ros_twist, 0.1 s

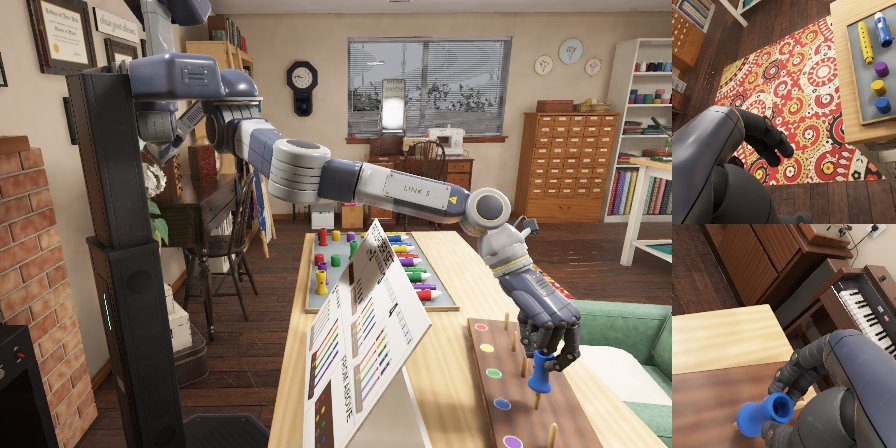R 200 -850 122, 1 -2 -100, -13 -99 1, 18, tips 15 28 124, 24 62 125, 5 60 125, -10 42 56, -22 41 51. L 442 249 332, 0 0 -100, -94 34 0, 49, tips 15 -15 124, 24 -79 125, 6 -79 125, -10 -40 66, -22 -39 59. Base. Camera -404 -1007 496, 68 68 -29, 71 -71 -1

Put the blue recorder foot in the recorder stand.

right_twist: {linear: {x: 0.002, y: 0.001, z: -0.061}, angular: {x: 0.00, y: 0.00, z: 0.00}}
right_gripper: {position: 0.003}
right_thumb: {thumb_x: 0.000, thumb_y: 0.000, thumb_z: 0.000}
right_index: {index_x: 0.000, index_y: 0.000, index_z: 0.000}
right_middle: {middle_x: 0.000, middle_y: 0.000, middle_z: 0.000}
right_ring: {ring_x: 0.000, ring_y: 0.000, ring_z: 0.000}
right_little: {little_x: 0.000, little_y: 0.000, little_z: 0.000}
left_twist: {linear: {x: 0.000, y: 0.000, z: 0.000}, angular: {x: 0.00, y: 0.00, z: 0.00}}
left_gripper: {position: 0.050}
left_thumb: {thumb_x: 0.000, thumb_y: 0.000, thumb_z: 0.000}
left_index: {index_x: 0.000, index_y: 0.000, index_z: 0.000}
left_middle: {middle_x: 0.000, middle_y: 0.000, middle_z: 0.000}
left_ring: {ring_x: 0.000, ring_y: 0.000, ring_z: 0.000}
left_little: {little_x: 0.000, little_y: 0.000, little_z: 0.000}
cmd_vel: {linear: {x: 0.000, y: 0.000}, angular: {z: 0.00}}
